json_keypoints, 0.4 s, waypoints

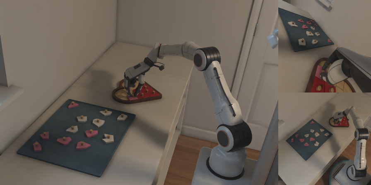R 631 -353 821, 1 4 -100, 84 54 3, 1, tips 20 51 177, 23 84 179, 9 63 96, -14 59 85, -31 58 78. Base. Camera 157 1191 1775, 24 -83 -50, -95 -31 7
{"arm": {"points": [630.0, -358.1, 941.3, 622.3, -358.7, 821.1, 639.7, -347.5, 821.7], "thumb": [19.8, 51.3, 176.8], "index": [23.0, 84.0, 178.9], "middle": [8.7, 62.7, 96.1], "ring": [-14.0, 58.9, 85.4], "little": [-30.8, 57.6, 77.7]}, "base": [0.0, 0.0, 0.000]}

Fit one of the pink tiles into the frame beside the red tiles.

{"arm": {"points": [635.1, -347.5, 973.2, 625.4, -350.6, 852.9, 647.2, -336.8, 853.6], "thumb": [19.7, 47.4, 176.8], "index": [23.1, 87.2, 178.8], "middle": [8.8, 62.8, 97.5], "ring": [-14.0, 58.9, 85.9], "little": [-30.8, 57.6, 78.6]}, "base": [-0.1, 0.0, 0.000]}
